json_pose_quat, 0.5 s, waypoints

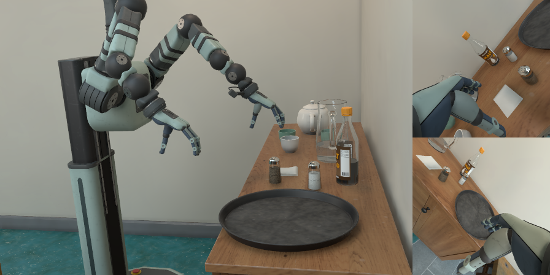R 391 -405 987, 0 0 -100, 100 0 0, 81, tips 13 -10 103, 18 89 104, 3 90 105, -11 90 102. L 574 -22 965, 0 0 -100, -100 0 0, 81, tips 13 10 103, 18 -89 104, 3 -89 105, -11 -90 102. Camera 772 -1502 1295, -26 94 -23, 97 25 -8
{"right": {"position": [0.391, -0.405, 0.987], "rotation": [0.001, -0.707, -0.707, 0.000], "gripper": 0.081, "thumb": [0.013, -0.010, 0.103], "index": [0.018, 0.089, 0.104], "middle": [0.003, 0.090, 0.105], "ring": [-0.011, 0.090, 0.102]}, "left": {"position": [0.574, -0.022, 0.965], "rotation": [0.000, 0.707, -0.707, -0.001], "gripper": 0.081, "thumb": [0.013, 0.010, 0.103], "index": [0.018, -0.089, 0.104], "middle": [0.003, -0.089, 0.105], "ring": [-0.011, -0.090, 0.102]}}

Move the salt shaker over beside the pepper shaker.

{"right": {"position": [0.414, -0.389, 0.985], "rotation": [-0.001, -0.701, -0.713, -0.006], "gripper": 0.069, "thumb": [0.013, 0.000, 0.104], "index": [0.018, 0.079, 0.105], "middle": [0.003, 0.079, 0.105], "ring": [-0.011, 0.079, 0.102]}, "left": {"position": [0.573, -0.004, 0.965]}}
